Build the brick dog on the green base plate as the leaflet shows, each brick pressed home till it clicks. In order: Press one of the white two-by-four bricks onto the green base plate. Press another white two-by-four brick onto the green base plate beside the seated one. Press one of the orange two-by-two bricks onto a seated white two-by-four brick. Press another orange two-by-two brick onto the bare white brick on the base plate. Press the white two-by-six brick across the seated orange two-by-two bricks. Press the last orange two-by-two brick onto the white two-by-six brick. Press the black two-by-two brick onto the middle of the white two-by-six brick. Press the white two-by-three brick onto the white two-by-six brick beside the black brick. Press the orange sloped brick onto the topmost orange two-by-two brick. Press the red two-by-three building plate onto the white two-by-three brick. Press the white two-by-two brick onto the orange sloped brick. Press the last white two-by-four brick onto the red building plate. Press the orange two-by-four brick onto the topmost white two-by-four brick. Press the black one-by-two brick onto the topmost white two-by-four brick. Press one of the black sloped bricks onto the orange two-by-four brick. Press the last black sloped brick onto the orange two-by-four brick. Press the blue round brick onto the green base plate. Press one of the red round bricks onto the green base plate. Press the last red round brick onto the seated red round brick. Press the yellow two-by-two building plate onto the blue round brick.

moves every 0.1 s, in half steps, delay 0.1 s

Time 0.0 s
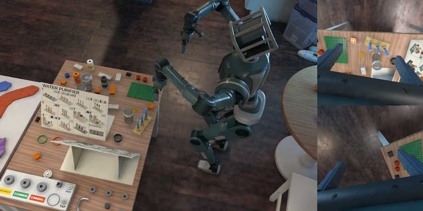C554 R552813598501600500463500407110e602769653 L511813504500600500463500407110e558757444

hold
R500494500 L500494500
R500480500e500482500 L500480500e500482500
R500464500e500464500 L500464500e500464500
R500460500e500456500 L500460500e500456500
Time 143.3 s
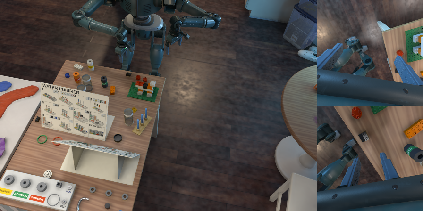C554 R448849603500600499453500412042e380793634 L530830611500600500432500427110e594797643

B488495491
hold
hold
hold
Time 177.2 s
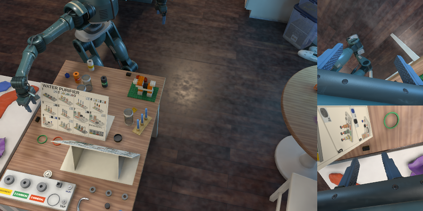C554 R328843492500600501481501402048e333789565 L511830687500600500532500405110e512797759

R471622533499504499500
R476618532500504500500
R486598522500504500500
R495572512
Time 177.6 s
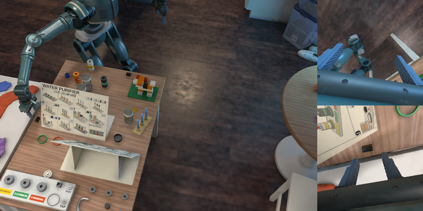C554 R322868498499600501479501402048e327790569 L511830687500600500532500405110e512797759

R499536504
R500512500
hold
hold
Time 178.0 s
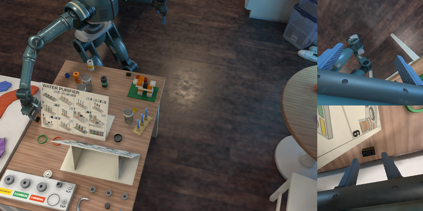C554 R321875499500600501478501402048e329791568 L511830687500600500532500405110e512797758

hold
hold
hold
R503500500
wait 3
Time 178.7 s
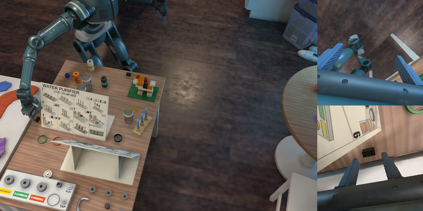C554 R322875499500600501478501402048e330792568 L511830687500600500532500405110e512797758

R502518504
R502538507
R502548504499500499500
R500546500497500500500
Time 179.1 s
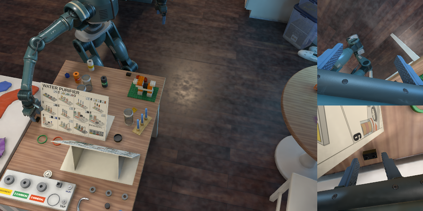C554 R322880500500600501478501402048e331792567 L511830687500600500532500405110e512797758

R499528501
hold
hold
R500500500
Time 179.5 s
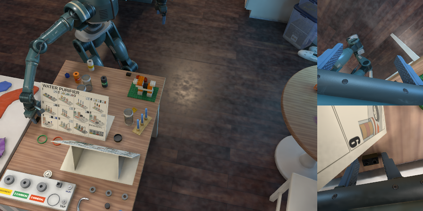C554 R322885500500600499478499402048e333794565 L511830687500600500532500405110e512797758

hold
R500500500500500500460
R500500500500500500460
R500500500500500500460
R500500500501500501462
hold
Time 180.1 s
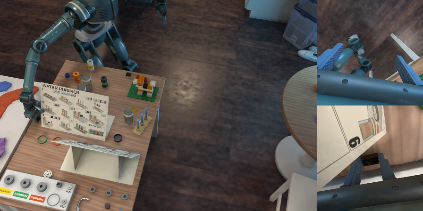C554 R322885500500600499478499403032e333794565 L511830687500600500532500405110e512797758

R500500500500500500500
hold
hold
hold
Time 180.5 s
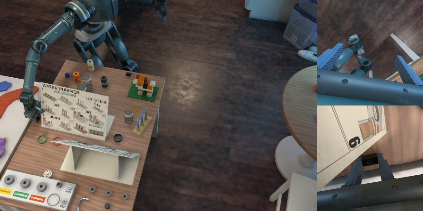C554 R322885500500600500478500403031e333794565 L511830687500600500532500405110e512797758

R501478501
R501454501
R500438500
R500442500
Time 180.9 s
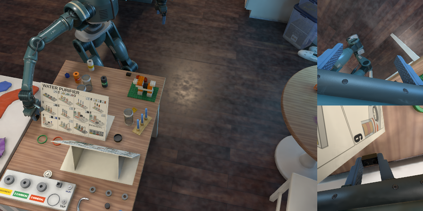C554 R322879500499600499478499402031e330792567 L511830687500600500532500405110e512797758

R499464499
R500488500501500499500
R501500499
hold
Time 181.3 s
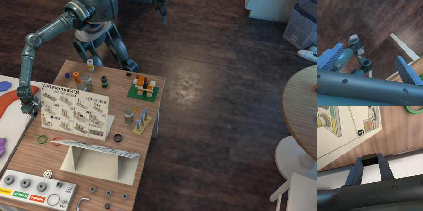C554 R322872500500600500478500403031e327790570 L511830687500600500532500405110e512797758

hold
hold
B502502495
B504505485
B507508474
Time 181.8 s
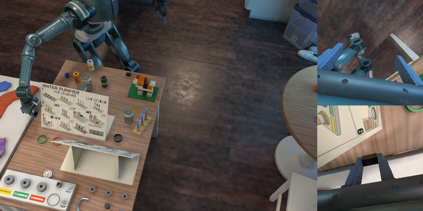C554 R321873501500600500477500403031e327790570 L511830686500600500531500405110e513797758

B511512464
B514515454
B517518445
B519520437
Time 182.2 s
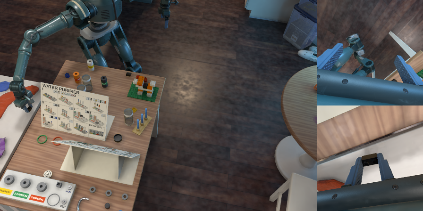C554 R308873512500600500466500406031e322790579 L518830674500600500520500402110e526797748

B521522430
B523523424
B524525421
B525526419
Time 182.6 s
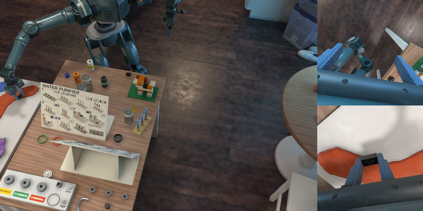C554 R290873533500600500450500414031e315790598 L525830655500600500502500400110e548797723

B525526418
B525525418
B525525419
B524524422
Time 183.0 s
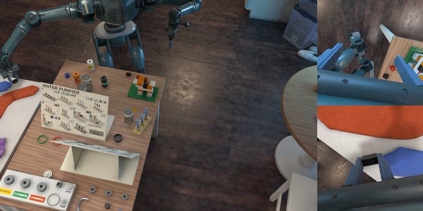C554 R270873570500600500428500430031e312790622 L530830624500600500476500403110e568797688

B522522428
B519520435
B517519441
B515516449
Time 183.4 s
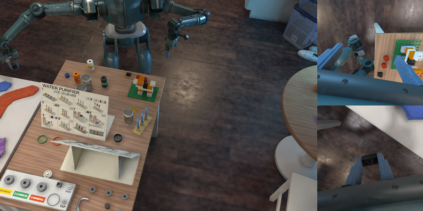C554 R262873600500600500416500446031e314790644 L528830600500600500456500410110e579797654

B512513459
B509510470
B506507480
B503503490
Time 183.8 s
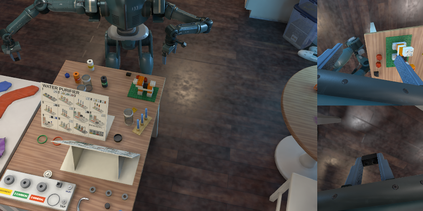C554 R261873617500600500410500456031e318790656 L525830588500600500446500416110e581797632

hold
hold
hold
hold
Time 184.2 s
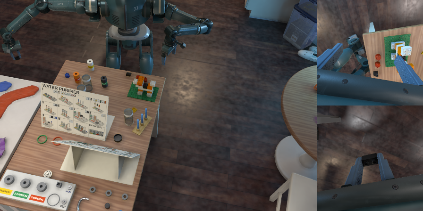C554 R261873619500600500410500457031e318790658 L524830586500600500445500416110e581797629

hold
hold
R522496490500498500500
R548490479500494500500
R582484466500490500500
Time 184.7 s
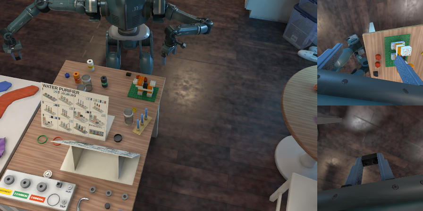C554 R264872617500600500410500456031e318790659 L524830586500600500445500416110e581797630

R605480457499486499500
R618478450500484497500
R620476449501484499500
R623476449501486499500e502496513
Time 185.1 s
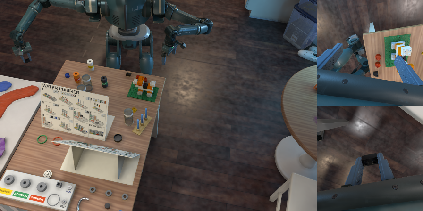C554 R285868608500600500415500447031e319786668 L524830586500600500446500416110e581797630

R623476449499486499500e500504503
R623476446500484497500
R623476446500484497500
R625478448501484499500
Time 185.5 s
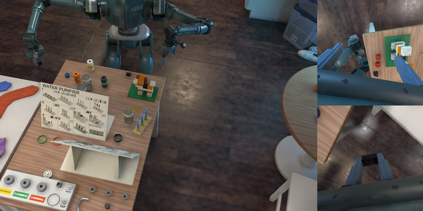C554 R310863597500600500421500438031e319786669 L524830586500600500445500416110e581797629

R623478449500484500500
R620476449500484500500
R620476449500484497500
R623476452500484497500
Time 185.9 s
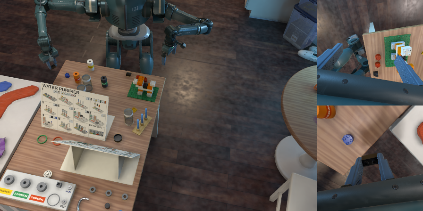C554 R336858586499600500429499429031e318788659 L524830586500600500445500416110e581797629

R625476456500484500500
R627474463500484500500
R628476467501484499500e520514405
R629476473501484499500e530510401
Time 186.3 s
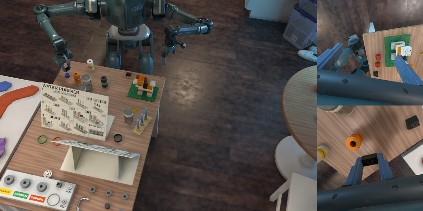C554 R362853577500600500438500422031e320793642 L524830586500600500445500416110e581797629

R630476477500484500500e538504397
R629478484500484500500e548508398
R630476487500484500500e561504396
R631476488500484500500
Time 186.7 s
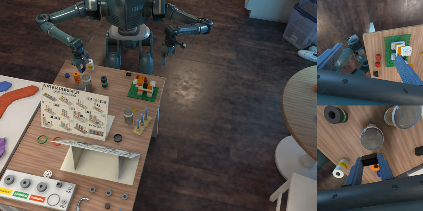C554 R386848573499600500446500416031e328794620 L524830586500600500445500416110e581797630

R631476488500486500500
R630476490501484499500
R631476488499484499500
R633476490499484499500
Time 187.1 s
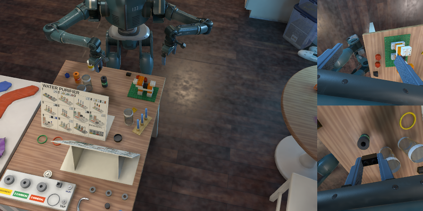C554 R417843570500600501457500410031e345794599 L524830586500600500445500416110e581797629

R631476491499484499500
R630476490500484500500
R631480488500486500500
R633492490499484499500
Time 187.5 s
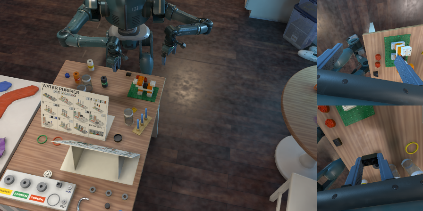C554 R444838568499600501468500405031e369793585 L524830586500600500445500416110e581797629

R627510490499484499500
R602548492499488499500
R569582492499492499500
R532588494
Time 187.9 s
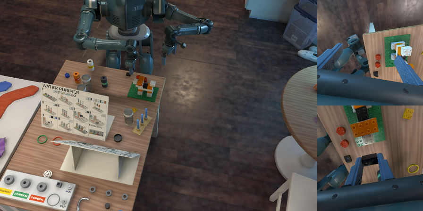C554 R468843566499600500477500403031e394793580 L524830586500600500445500416110e581797629

R508572497
R499542499
hold
hold
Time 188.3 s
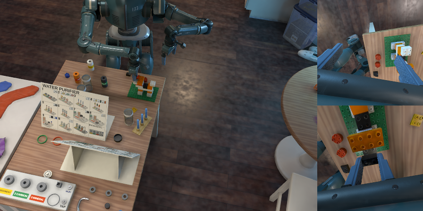C554 R471855565500600500478500402031e398800580 L524830586500600500445500416110e581797630

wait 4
R497500500
hold
hold
hold
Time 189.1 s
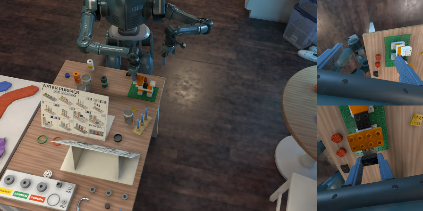C554 R470855565500600500478500402031e397800580 L524830586500600500445500416110e581797630

R500502500
R497504500501500499500
R497506500
R499506499
hold
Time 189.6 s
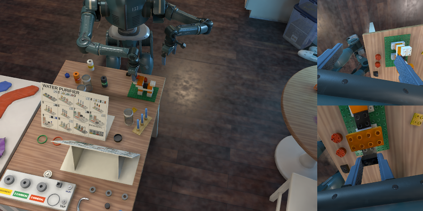C554 R470856565501600500478501402031e397800580 L524830586500600500445500416110e581797630

R500502500
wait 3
R501500501
R503502500
hold
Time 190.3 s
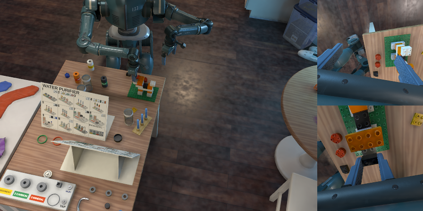C554 R470857565501600500478501402031e397801580 L524830586500600500445500416110e581797630

R500502500
hold
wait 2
R500498500
hold
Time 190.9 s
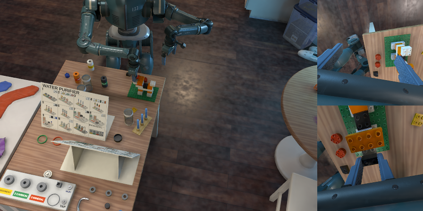C554 R470857565501600500478501402031e397801581 L524830586500600500445500416110e581797630

hold
hold
R500502500
hold
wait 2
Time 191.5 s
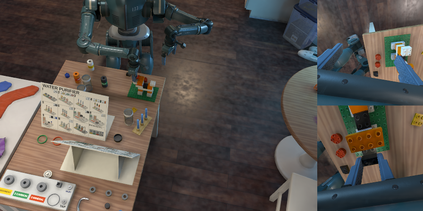C554 R470857565501600500478501402031e397801580 L524830586500600500445500416110e581797630

R500498500
R500498500501500501500
hold
R500502500
hold
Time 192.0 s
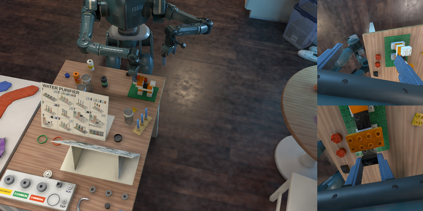C554 R470857565500600501478501402031e397801580 L524830586500600500445500416110e581797630

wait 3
R500502500
R500504500
hold
hold
R499504499
R500506500
hold
hold
R500508500500500500500
hold
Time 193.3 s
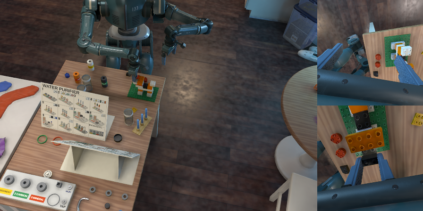C554 R470857565500600501478501402031e397801581 L524830587500600500445500416110e581797630

R500500500
hold
hold
hold
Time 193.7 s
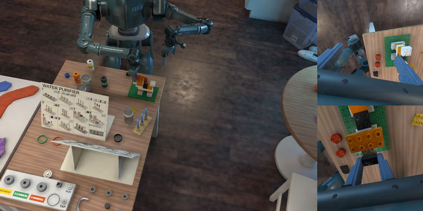C554 R470857565500600501478501402031e397801580 L524830586500600500445500416110e581797630

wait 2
R497498500
R497496500
R500494500
hold
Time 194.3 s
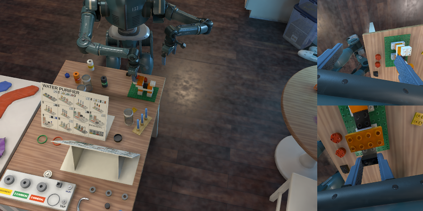C554 R470857565500600501478501402031e397801580 L524830586500600500445500416110e581797630

hold
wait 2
R501500499
R501502499
hold
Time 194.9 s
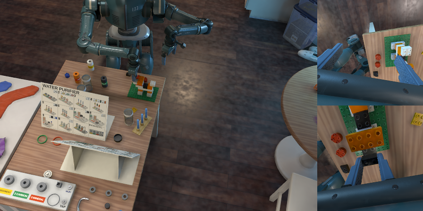C554 R470856565500600501478501402031e397800580 L524830586500600500445500416110e581797630

R500502500
R500502500
hold
hold
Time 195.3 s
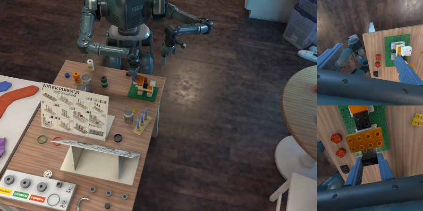C554 R470857565500600501478501402031e397801580 L524830586500600500445500416110e581797630

hold
R500502500
R500504500
R500504500
hold
R500502500
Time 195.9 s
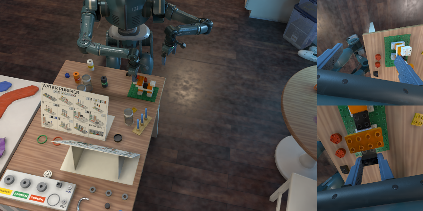C554 R470857565500600501478501402031e397801581 L524830586500600500445500416110e581797630

hold
R500504500
hold
hold
R501504501
R503506500
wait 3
R501508501
hold
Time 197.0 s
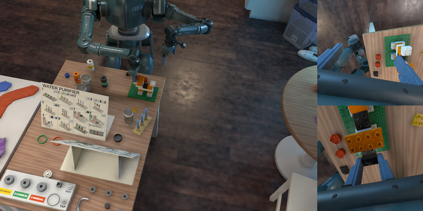C554 R471858565500600501478501402031e398801581 L524830586500600500445500416110e581797630

R500500500
hold
hold
hold
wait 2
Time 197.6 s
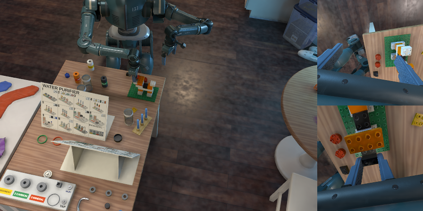C554 R471858565500600501478501402031e398801581 L524830586500600500445500416110e582797630

hold
R500500500
hold
R500502500
hold
R500502500
hold
R501504499
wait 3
R503506500
hold
hold
R500508500
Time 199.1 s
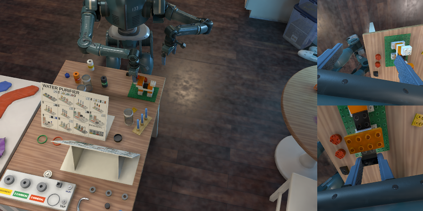C554 R471858565500600501478501402031e398801581 L524830586500600500445500416110e581797630

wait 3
R503508500
hold
R503510500499500499500
hold
hold
R500506500501500499511
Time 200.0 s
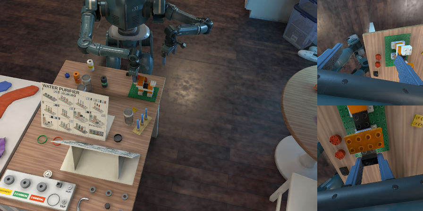C554 R471858565500600499478500402031e398801581 L524830587500600500445500416110e581797630

R500504500
hold
hold
R500498500
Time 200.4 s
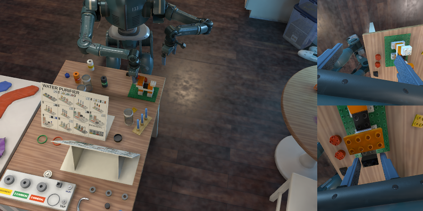C554 R471859565501600500478500402042e397802581 L524830586500600500446500416110e582797630

hold
hold
hold
R500474500500498500506
R495450503500494500500
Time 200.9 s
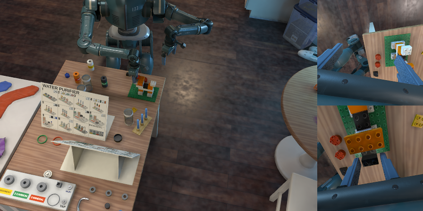C554 R471858565501600500478500402042e397802581 L524830586500600500445500416110e581797630

R470450516499470501500
R439472532500442503500
R424504542501424501500
R423528550500418500500
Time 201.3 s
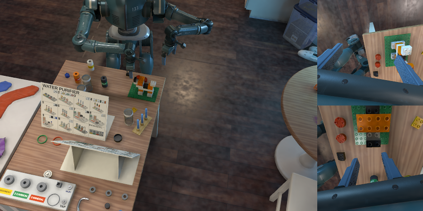C554 R463850569500600500506500400048e391797580 L524830586500600500445500416110e581797630

R438544560499414501500
R458548567500412503500
R486548576500414503500
R506548583501416501500
